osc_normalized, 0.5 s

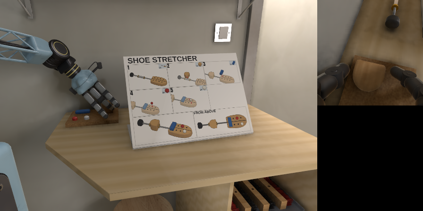R 908 20 58, 25 -59 -77, -93 -38 -2, 75, tips 0 -51 176, 30 122 159, 0 48 178, -30 122 159. Base. Camera 68 -206 318, 95 1 -31, 0 -100 -1

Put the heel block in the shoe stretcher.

[0.000, 0.000, 0.000, 0.000, 0.000, 0.000, 0.22, 0.000, 0.069, -0.001, 0.000, 0.000, 0.000, 0.000, -0.036, 0.013, 0.000, 0.000, 0.000, 0.000, 0.000, 0.000]
